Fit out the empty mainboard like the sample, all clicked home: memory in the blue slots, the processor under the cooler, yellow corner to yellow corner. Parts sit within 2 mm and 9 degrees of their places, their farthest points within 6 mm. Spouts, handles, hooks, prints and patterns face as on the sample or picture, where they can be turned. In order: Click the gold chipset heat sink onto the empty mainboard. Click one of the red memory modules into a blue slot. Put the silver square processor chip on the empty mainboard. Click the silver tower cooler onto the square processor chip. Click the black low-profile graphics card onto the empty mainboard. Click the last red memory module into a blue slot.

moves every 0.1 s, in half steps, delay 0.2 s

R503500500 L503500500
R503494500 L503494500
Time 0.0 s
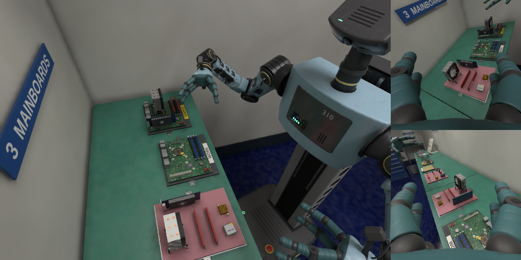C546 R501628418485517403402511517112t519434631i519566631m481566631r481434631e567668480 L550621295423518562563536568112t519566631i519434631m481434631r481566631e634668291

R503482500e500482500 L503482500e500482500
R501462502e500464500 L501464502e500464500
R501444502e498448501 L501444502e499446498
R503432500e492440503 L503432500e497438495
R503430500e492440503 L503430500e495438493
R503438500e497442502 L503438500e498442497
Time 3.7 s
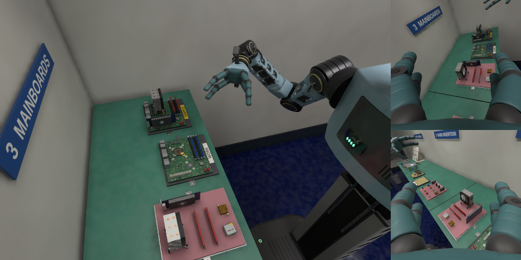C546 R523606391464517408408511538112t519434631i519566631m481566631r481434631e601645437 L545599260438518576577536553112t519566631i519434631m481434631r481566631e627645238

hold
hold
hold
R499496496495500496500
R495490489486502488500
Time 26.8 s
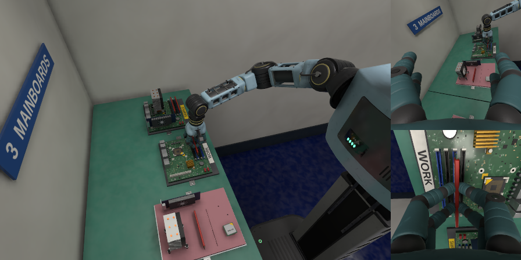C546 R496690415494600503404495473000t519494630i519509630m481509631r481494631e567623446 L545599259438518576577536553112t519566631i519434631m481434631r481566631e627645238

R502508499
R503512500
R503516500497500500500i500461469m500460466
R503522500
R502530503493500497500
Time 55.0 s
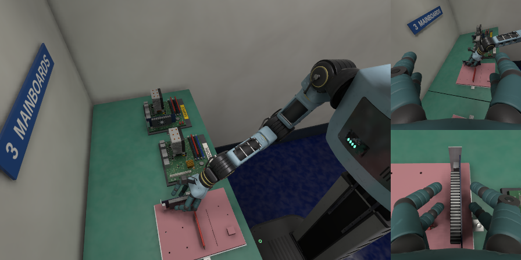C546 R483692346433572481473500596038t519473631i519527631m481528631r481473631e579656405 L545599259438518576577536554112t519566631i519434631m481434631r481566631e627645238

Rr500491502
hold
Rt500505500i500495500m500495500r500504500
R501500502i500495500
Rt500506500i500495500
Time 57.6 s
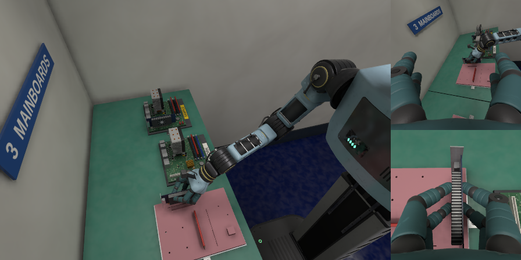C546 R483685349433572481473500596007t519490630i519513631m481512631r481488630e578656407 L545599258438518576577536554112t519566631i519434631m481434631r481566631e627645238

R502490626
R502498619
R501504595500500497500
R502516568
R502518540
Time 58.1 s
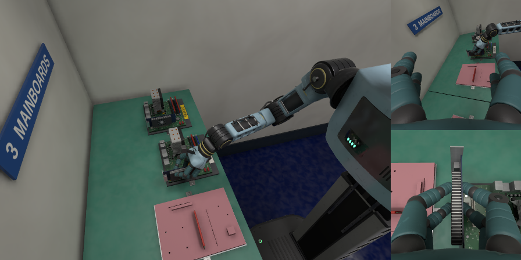C546 R483683372435574482473500596007t519490630i519513631m481512631r481488630e582652422 L545599259438518576577536553112t519566631i519434631m481434631r481566631e627645238

hold
hold
hold
hold
hold
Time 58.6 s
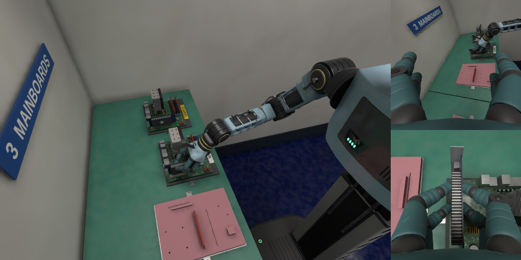C546 R483685379435574482473500596007t519490630i519513631m481512631r481488630e584650427 L545599259438518576577536554112t519566631i519434631m481434631r481566631e627645238

hold
hold
R502498499
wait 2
R502502499506500501500
R503504498508500501500
R503506498
R503508498
R503510500
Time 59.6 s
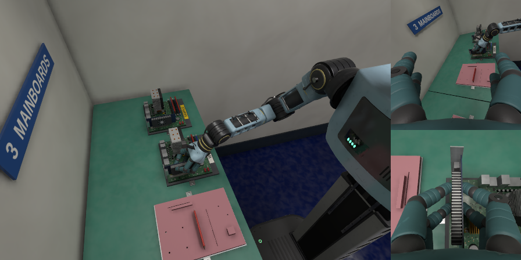C546 R483686379435574484473497596007t519490630i519513631m481512631r481488630e584650427 L545599259438518576577536554112t519566631i519434631m481434631r481566631e627645238

R501514502
R501520502e501500502
R501528502500500503500e503502500
R500536503499500506500
R497538502497500507500
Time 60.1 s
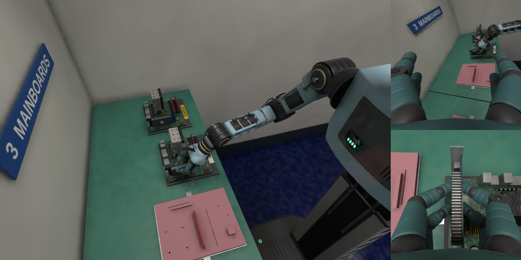C546 R483689379435574485473496596007t519490630i519513631m481512631r481489630e584651426 L545599259438518576577536554112t519566631i519434631m481434631r481566631e627645238

R495540503499500506500
R493538505498500501500
R495528503
R497514502
R498502501
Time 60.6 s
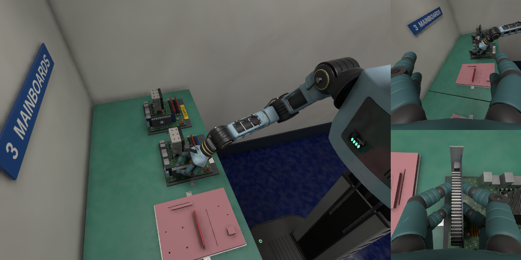C546 R483690379431570484473495596007t519490630i519513630m481512631r481489630e586651426 L547599258438518576576536554112t519566631i519434631m481434631r481566631e627645238

R501494502499500496500
R503492500
hold
hold
hold
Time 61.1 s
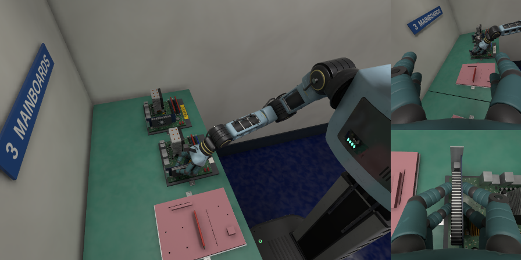C546 R483690379433572484473496596007t519490630i519513631m481512631r481489630e586651426 L545599259438518576577536554112t519566631i519434631m481434631r481566631e627645237

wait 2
R502496499t500518491i500473485m500473485r500525486
R502494499t501500500i500499500m500501500r500501500
R502478499t500498500i500502500m500502500r500498500
R502458496t500496500i500504500m500504500r500496500
R507434485500494497500t500492500i500506500m500506500r500492500
R512424469501484492500t500492500i500507499m500507499r500492500e464482516
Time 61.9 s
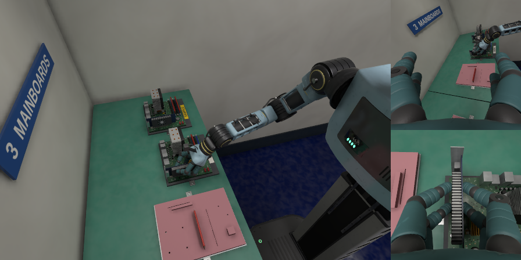C546 R483689379433572484473496596011t519488631i519515631m481514631r481487631e586651427 L545599259438518576577536553112t519566631i519434631m481434631r481566631e627645238

R520436442506464484500i500503500m500506499r500495500
R527454417511446475500
R529476403515432470500m500499499
R530486400518424467500m500498500
R529492403521422468500
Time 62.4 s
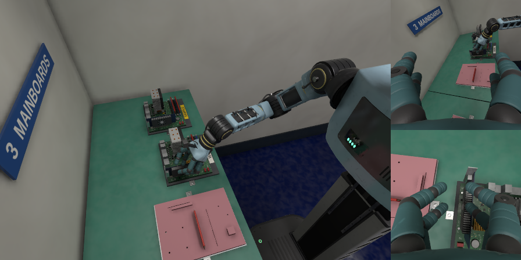C546 R486677371440577477459496591026t519479631i519522631m481524631r481479630e579648428 L545599259438518576576536554112t519566631i519434631m481434631r481566631e627645238

R529494406525422470500
R528496409527422473500
R528498409530422476500
R528502409532422480500
R527506407534422483500
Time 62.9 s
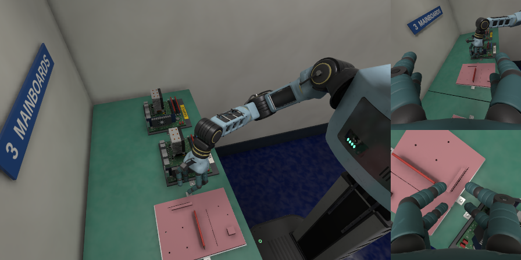C546 R492676351473591468419497558026t519479631i519521631m481522631r481479630e561643420 L545599259438518576576536554112t519566631i519434631m481434631r481566631e627645238

R529514406536424489500
R529524406537424493500
R527540414535430497500
R522552428532436500500
R517558451524450503500
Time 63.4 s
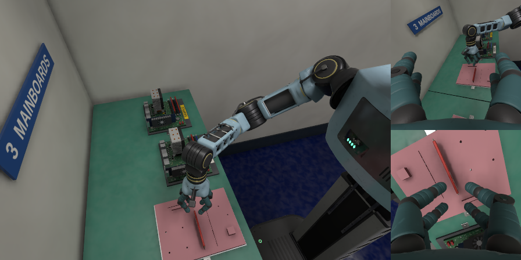C546 R498678333498599483400499508026t519479631i519521631m481522631r481479630e547637400 L545599259438518576576536554112t519566631i519434631m481434631r481566631e627645238

R510554473517466503500
R506538491
R504520499503492500500
hold
hold
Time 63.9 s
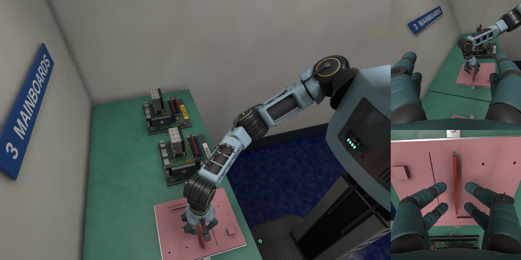C546 R501689323500600500403500475026t519479631i519521631m481522631r481479630e545634386 L545599258438518576577536554112t519566631i519434631m481434631r481566631e627645238

hold
hold
R500508503498500501500
R500518503
R500528503
R500532503
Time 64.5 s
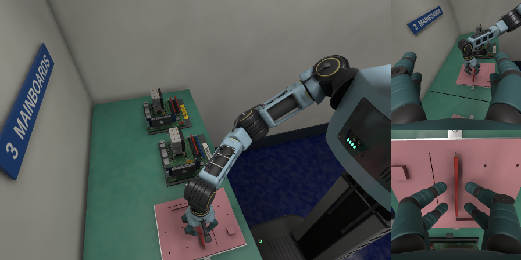C546 R501690323500600500404500474026t519479631i519521631m481522631r481479630e545634385 L545599258438518576577536554112t519566631i519434631m481434631r481566631e627645238

R501530502
R501524502
R502514503500498500500
hold
hold
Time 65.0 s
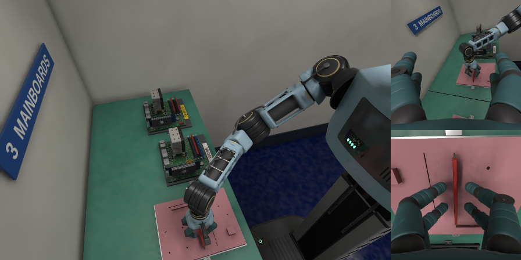C546 R501696323500600500404500474026t519479631i519521631m481522631r481479630e546635384 L545599258438518576577536554112t519566631i519434631m481434631r481566631e627645238

hold
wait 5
Rt500504500i500495500m500496500r500504500
R502500503
Rt500504500i500495500m500496500
Rt500504500i500495500m500496500r500504500
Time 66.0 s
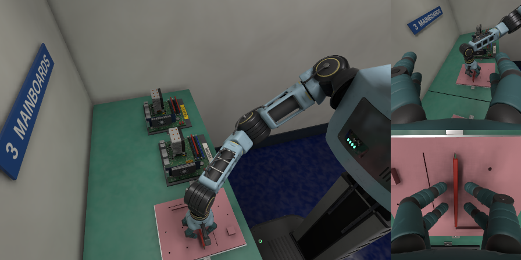C546 R501696323500600500404500473022t519481631i519519631m481520631r481481630e546635384 L545599259438518576577536554112t519566631i519434631m481434631r481566631e627645238

Rt500504500i500495500m500496500
Rt500504500i500495500m500496500r500504500
Rt500504500i500495500m500496500
Rt500504500i500495500m500496500r500504500
Rt500504500i500495500m500496500
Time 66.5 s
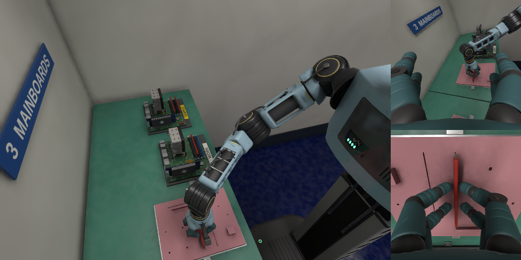C546 R501697323500600500404500473009t519487631i519512631m481514631r481486630e546635384 L545599259438518576577536554112t519566631i519434631m481434631r481566631e627645238

Rt500504500i500495500m500496500r500503500
Rt500499500i500500499m500496501r500503501
R501500502m500496501r500504501
Rt500502499i500497499m500499500r500499500
Rt500514495i500480491m500483491r500516492
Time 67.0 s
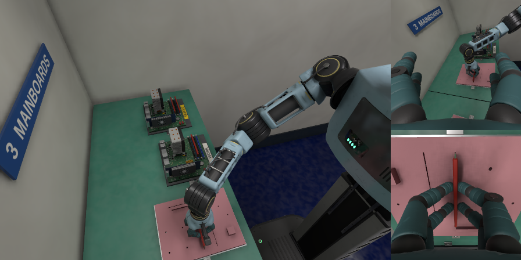C546 R501697323500600500404500473004t519489631i519510632m481509631r481489631e546635385 L545599259438518576577536554112t519566631i519434631m481434631r481566631e627645238

Rt500524487i500466478m500469478r500531479
Rt500529481i500459466m500461467r500540468
R502492503m500462468
R502482503r500538470
R501460504498496501500m500463469
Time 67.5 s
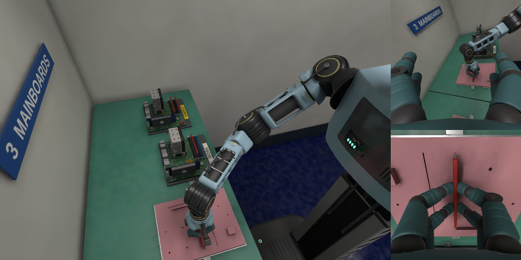C546 R501697323500600500404500473000t519492630i519507631m481507630r481492630e547635384 L545599259438518576577536554112t519566631i519434631m481434631r481566631e627645238

R500438507500486500500
R501416522500466500500
R501398543501440502500e474470553
R502396572501420502500e474466577
R504408595503406500500e478464597
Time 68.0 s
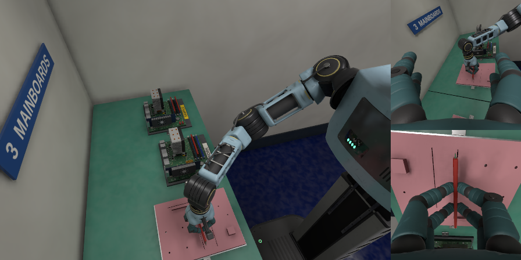C546 R501687324500600500407499463000t519492630i519507631m481507630r481492630e545634387 L545599258438518576577536554112t519566631i519434631m481434631r481566631e627645238

R504430613502400499500
R504450620502398499500i500459465
R504466623502396499500
R505476621503396500500
R504486620503396500500
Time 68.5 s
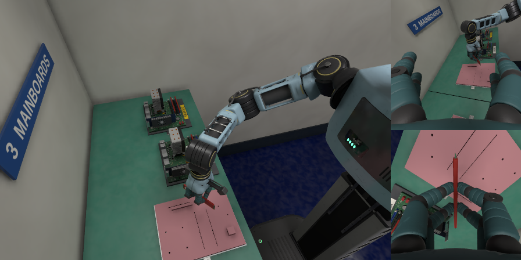C546 R501671343498600499448498415000t519492630i519507631m481507630r481492630e542628406 L545599259438518577577536554112t519566631i519434631m481434631r481566631e627645238

R503492618503396500500
R503496618503396500500
R502498616503398500500
R504500615502398499500
R504500615500398500500
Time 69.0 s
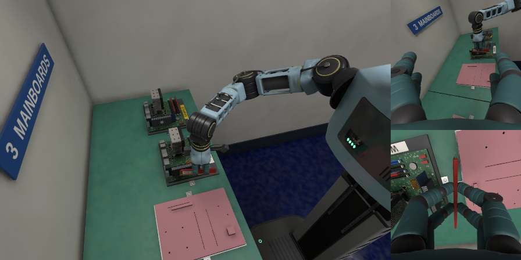C546 R501669364498600499509499400000t519492630i519507631m481507630r481492630e546622427 L545599259438518576577536554112t519566631i519434631m481434631r481566631e627645238

R505500617500398500500
R506504619501398502500
R504508620501396502500
R504516623501396502500
R502526624500396500500
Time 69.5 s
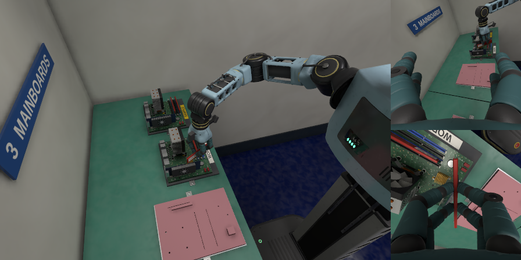C546 R501669387498600497571500430000t519492630i519507631m481507630r481492630e556613443 L545599259438518576577536553112t519566631i519434631m481434631r481566631e627645238

R502542624500398500500
R503560611500402500500
R503576591501412502500i500459463m500463470r500537471
R504582564501430502500
R502576538501452502500
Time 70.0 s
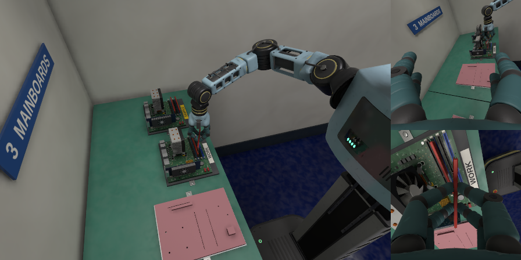C546 R501677413500600496600500499000t519492630i519507631m481507630r481492630e565605452 L545599259438518576577536553112t519566631i519434631m481434631r481566631e627645238

R503556518501472502500
R503532505
hold
hold
hold
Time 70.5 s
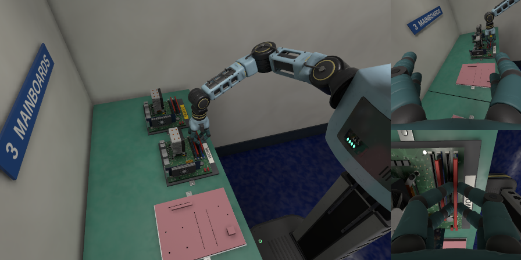C546 R501690420501600496596500526000t519492630i519507631m481507630r481492630e566607452 L545599259438518576577536553112t519566631i519434631m481434631r481566631e627645238

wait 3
R502498499
R502498496
hold
Rt499528481m500464471r500537472
hold
hold
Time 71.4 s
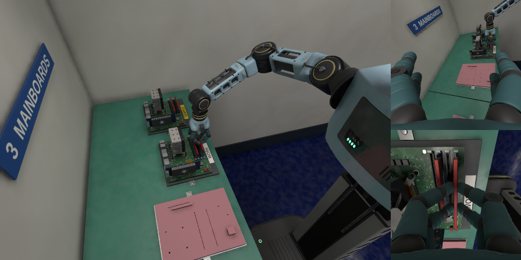C546 R501690419501600497596500527000t519492630i519507631m481507630r481492630e566607452 L545599259438518576577536554112t519566631i519434631m481434631r481566631e627645238

R503500500500498500500
R504500499
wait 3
R502500499500498497500
R502502499499498496500
R502504499t500528481i500458462
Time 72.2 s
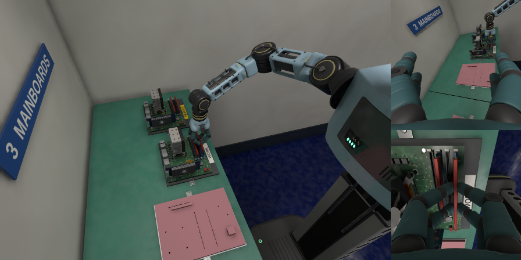C546 R502690419501600497596500527000t518492630i519507631m481507630r481492630e566608452 L545599259438518576577536554112t519566631i519434631m481434631r481566631e627645238

R502508499499500496500
R503510498
R504512499
R503516498501500502500
R505522497504500502500
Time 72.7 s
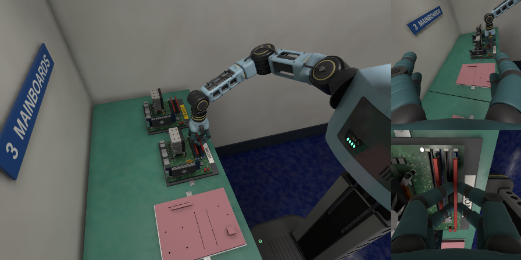C546 R501691419503600496596498528000t519492630i519507631m481507630r481492630e565609451 L545599259438518576577536554112t519566631i519434631m481434631r481566631e627645238

R504530495507500503500
R504536495510500503500
R505534494508500501500t500528482i500460467m500463469r500537470
hold
R504524495
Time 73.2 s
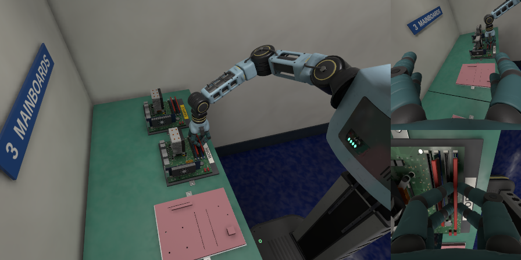C546 R502693419502600498596498528000t519492630i519507631m481507630r481492630e564610451 L546599259438518576576536553112t519566631i519434631m481434631r481566631e627645238

R502508499
R502500499498500497500
R502494499496500498500
hold
hold
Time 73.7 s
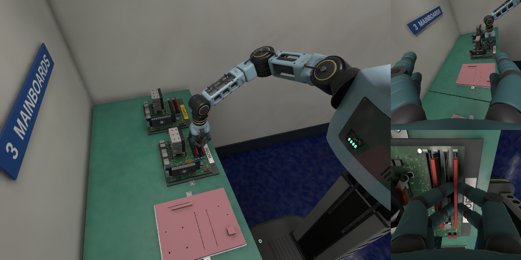C546 R502694419502600501596498528000t519492630i519507631m481507630r481492629e564611450 L546599259438518576576536554112t519566631i519434631m481434631r481566631e627645238

hold
hold
hold
R504496499t500521488i500467477m500469479r500530480
R504492499t500508496i500487494m500488494r500511494
R504478499t500499500i500501500m500501500r500499500
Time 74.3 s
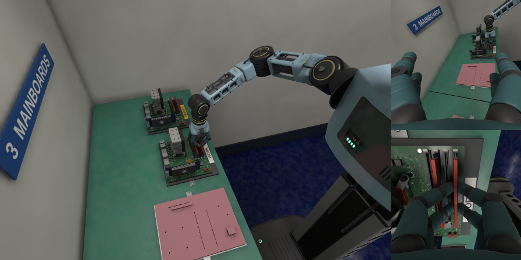C546 R502694419502600501596497528000t519492630i519507631m481507630r481492630e564610450 L545599259438518576577536553112t519566631i519434631m481434631r481566631e627645238

R507458500t500497500i500503500m500503500r500497500
R511428502t500496500i500505500m500505500r500496500
R521408505t500483500i500519499m500517500r500483500
R539402509t500478501i500523500m500522501r500479501
R560406516
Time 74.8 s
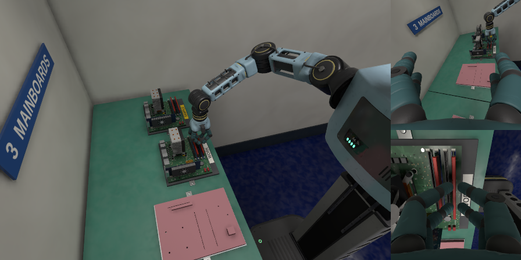C546 R502689419502600500596498528005t519489630i519510631m481510630r481489630e565607452 L545599259438518576577536553112t519566631i519434631m481434631r481566631e627645238

R581422521i500510500m500511500
R593438524
R589454522r500498500
R573468519
R547480511r500499500
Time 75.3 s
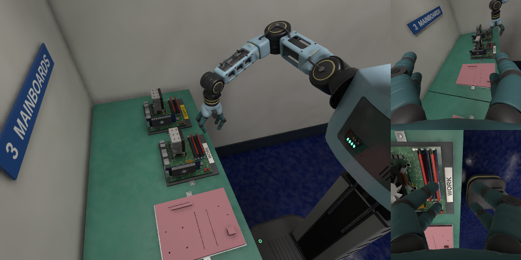C546 R515671423501600500596499528049t519467631i519532631m481532631r481468631e575591459 L545599259438518576577536553112t519566631i519434631m481434631r481566631e627645238

hold
hold
hold
hold
hold
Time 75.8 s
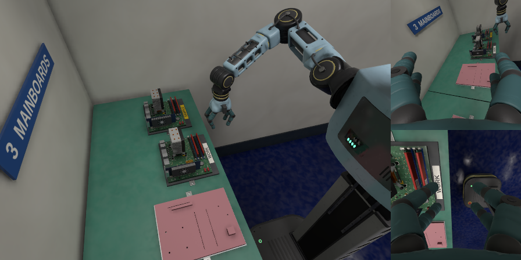C546 R522667424502600500596498528049t519467631i519533631m481533631r481468631e582581460 L545599259438518576577536554112t519566631i519434631m481434631r481566631e627645238

hold
hold
R503500500
hold
hold
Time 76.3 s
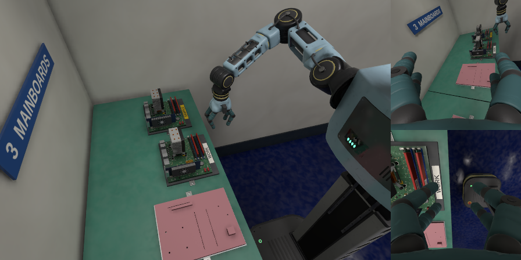C546 R523667425502600500596498528049t519467631i519533631m481533631r481468631e582581460 L545599259438518576577536554112t519566631i519434631m481434631r481566631e627645238

hold
hold
hold
hold
hold
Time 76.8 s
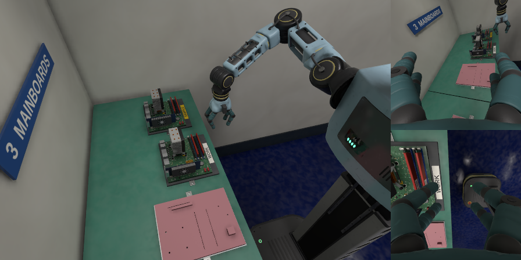C546 R523668425503600500596498528049t519467631i519533631m481533631r481468631e582581460 L545599259438518576577536554112t519566631i519434631m481434631r481566631e627645238

done
